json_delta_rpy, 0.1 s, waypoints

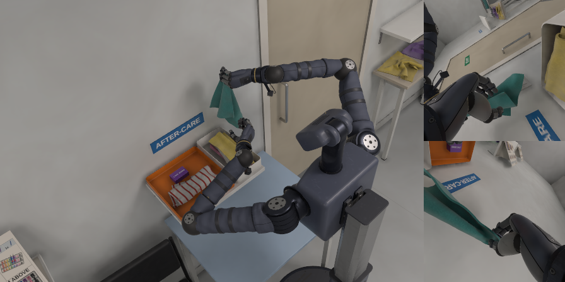R 633 -28 776, 100 -4 -7, 3 99 -13, 0, tips 16 42 123, 21 57 126, 4 54 125, -12 50 121, -27 51 110. L 519 33 572, 98 -7 -17, 7 100 0, 34, tips 15 -22 124, 21 -71 125, 4 -71 126, -13 -72 122, -27 -74 109. Base. Camera -460 776 1763, 60 -37 -71, -63 -77 -13

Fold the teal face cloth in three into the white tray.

{"right": {"position": {"x": 1.5, "y": -1.3, "z": 0.0}, "rotation": {"roll": -2.8, "pitch": -0.9, "yaw": -0.4}, "grip": 0.01, "thumb": {"thumb_x": -0.2, "thumb_y": 6.9, "thumb_z": -2.0}, "index": {"index_x": -0.9, "index_y": -6.5, "index_z": -2.8}, "middle": {"middle_x": 0.4, "middle_y": -2.2, "middle_z": -0.6}, "ring": {"ring_x": 0.0, "ring_y": 0.9, "ring_z": 0.0}, "little": {"little_x": 0.0, "little_y": -0.1, "little_z": 0.0}}, "left": {"position": {"x": 11.0, "y": -24.5, "z": 0.0}, "rotation": {"roll": 0.1, "pitch": -1.3, "yaw": 4.6}, "thumb": {"thumb_x": 0.1, "thumb_y": 0.4, "thumb_z": 0.0}, "index": {"index_x": -0.1, "index_y": 0.8, "index_z": 0.0}, "middle": {"middle_x": 0.1, "middle_y": 0.8, "middle_z": -0.1}, "ring": {"ring_x": 0.0, "ring_y": 0.1, "ring_z": 0.0}, "little": {"little_x": -0.2, "little_y": 0.7, "little_z": 0.0}}, "base": {"forward": -0.7, "left": 0.0, "turn_left": 0.0}}
